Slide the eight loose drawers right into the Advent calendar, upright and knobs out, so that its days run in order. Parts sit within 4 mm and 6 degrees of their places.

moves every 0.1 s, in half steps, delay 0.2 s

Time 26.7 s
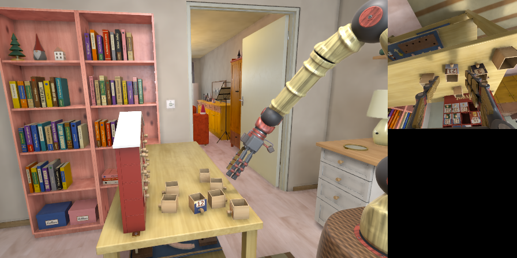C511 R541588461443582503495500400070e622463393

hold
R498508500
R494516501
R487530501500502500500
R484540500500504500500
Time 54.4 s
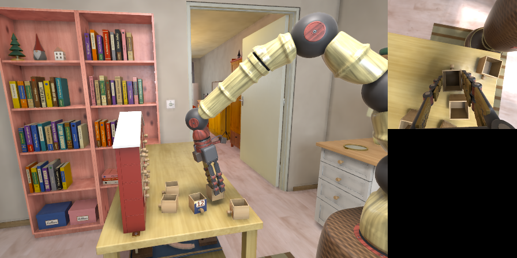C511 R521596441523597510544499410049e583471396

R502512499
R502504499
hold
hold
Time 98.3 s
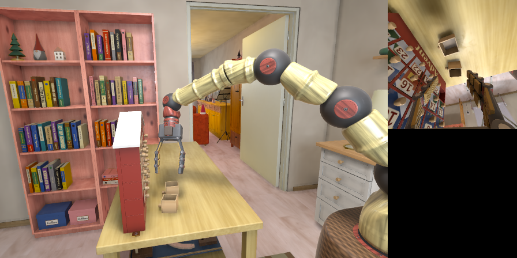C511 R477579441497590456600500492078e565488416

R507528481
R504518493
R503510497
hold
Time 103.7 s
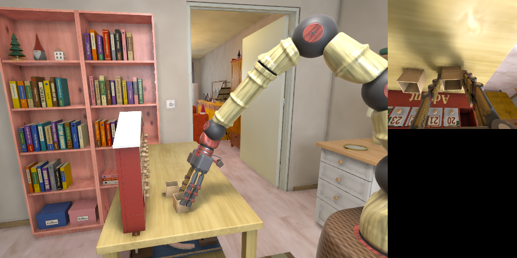C511 R491601431456588484535500406054e587470401

hold
hold
hold
hold
hold
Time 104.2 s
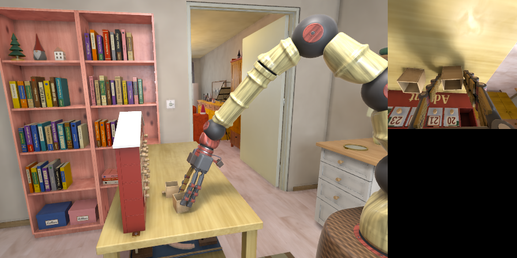C511 R491601431456588484535500406066e587470401

R504498499
R508488500
R514474503500496500500
R517462508503482497500
R516460512506464491500
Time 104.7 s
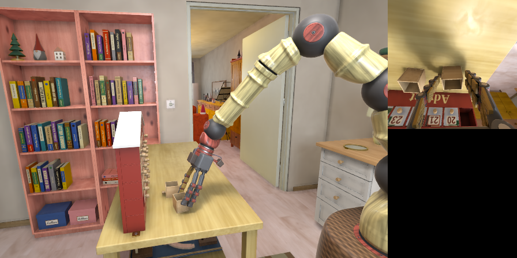C511 R491600431456588484535500406070e588470401

R509466515507448487500
R501474515505436487500
R497482514503430488500
R495484513498430491500
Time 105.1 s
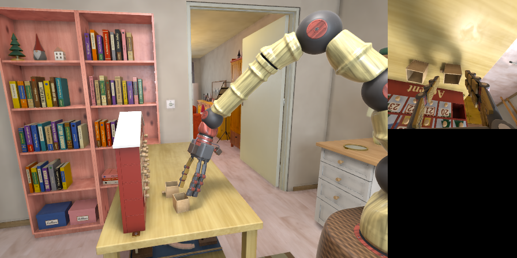C511 R494592433465591477556501417070e589468402

R492484515495430495500
R490486516491430496500
R486490515486430499500
R484494515484432500500
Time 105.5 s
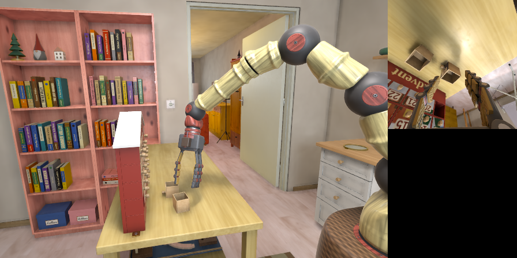C511 R493588436486592464590496456070e579475409

R483494512481434503500
R483494512476436504500
R477496517478448505500
R472500522483464504500
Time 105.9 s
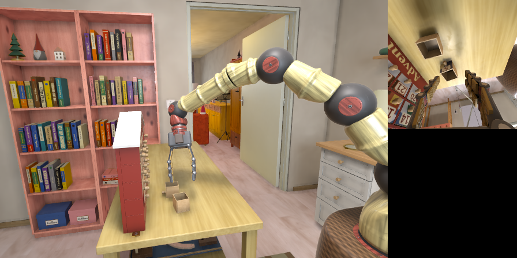C511 R489586440508588453600494506070e566489418

R478510513489480503500
R487520503
R497516495
R501508494
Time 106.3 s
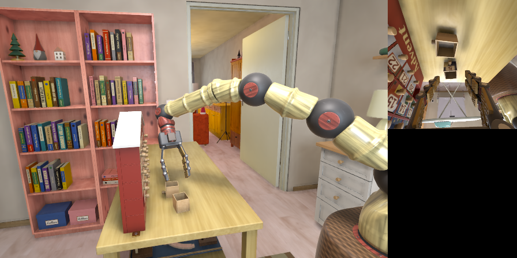C511 R484586444521582446594499535070e555506424

hold
hold
hold
R501508496
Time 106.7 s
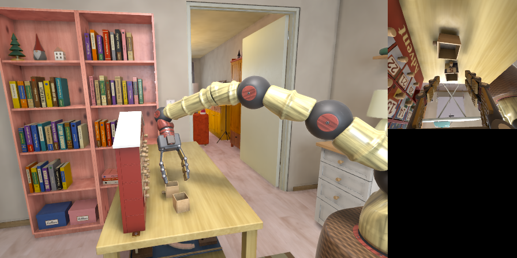C511 R483588444520582446594500535070e554507424

R502516490
R506530485
R507542481502502500500
R508548477
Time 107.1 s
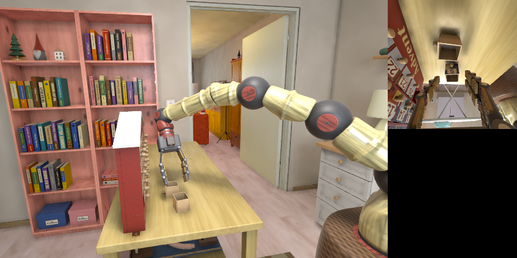C511 R483589443520582446594500535070e554508424

R508546477
R507540481
R508532485
R507522489
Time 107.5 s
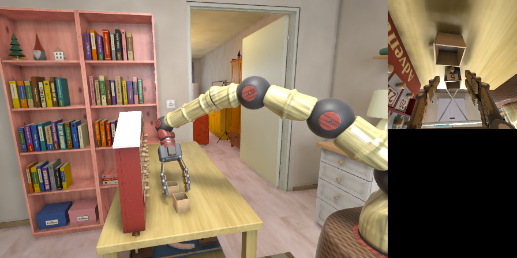C511 R484599439520582446594500534070e554508423

R506514493
R503506497
hold
hold
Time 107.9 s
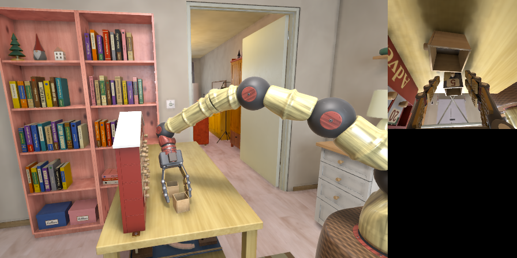C511 R485604437520582446594500534070e554508422

R502500499500500502472
hold
hold
hold
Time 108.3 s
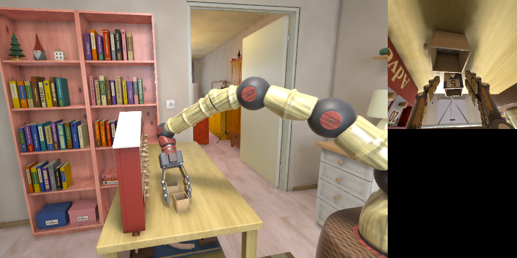C511 R485604437519582446594500534070e554508422

hold
hold
hold
hold
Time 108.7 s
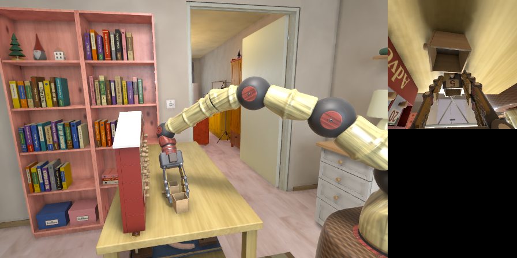C511 R485604437519582446594500534049e554508422

R502492499
R502480500500500500504
R501456506500506500500
R498432518500516500500
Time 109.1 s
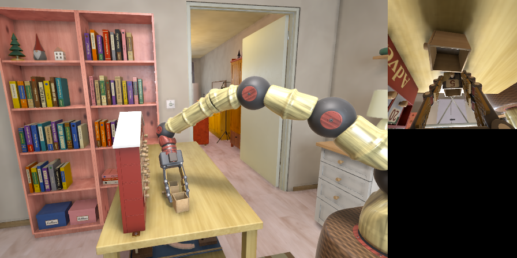C511 R485603437519582446594500534049e554508422

R495420528498532500500
R492428531494550499500
R492440533492562500500
R492444533494566501500
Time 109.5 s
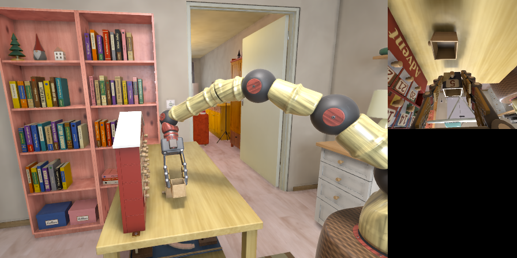C511 R484589441510581443598500517049e558502423

R492444533494566501500
R492444533493564502500
R491448535495564503500
R491446535497564503500
